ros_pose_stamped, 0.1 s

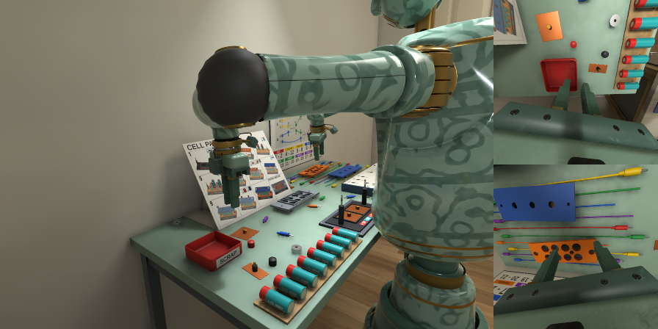R 492 -485 119, 0 -20 -98, -4 98 -20, 66. L 420 297 156, 0 -2 -100, -93 37 0, 22. Base. Camera 21 779 388, 57 -79 -22, -82 -58 -5
right_pose: {position: {x: 0.4920, y: -0.4854, z: 0.1186}, orientation: {x: 0.022, y: -0.995, z: 0.100, w: 0.002}}
right_gripper: {position: 0.0658}
left_pose: {position: {x: 0.4202, y: 0.2974, z: 0.1558}, orientation: {x: 0.560, y: -0.828, z: 0.006, w: 0.006}}
left_gripper: {position: 0.0216}
base: {forward: 0.0000, left: 0.0000, turn_left: 0.000}

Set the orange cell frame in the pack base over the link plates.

right_pose: {position: {x: 0.4967, y: -0.4927, z: 0.1150}, orientation: {x: -0.058, y: -0.992, z: 0.110, w: -0.006}}
right_gripper: {position: 0.0708}
left_pose: {position: {x: 0.4200, y: 0.2971, z: 0.1559}, orientation: {x: 0.560, y: -0.828, z: 0.006, w: 0.006}}
base: {forward: 0.0002, left: -0.0002, turn_left: 0.000}
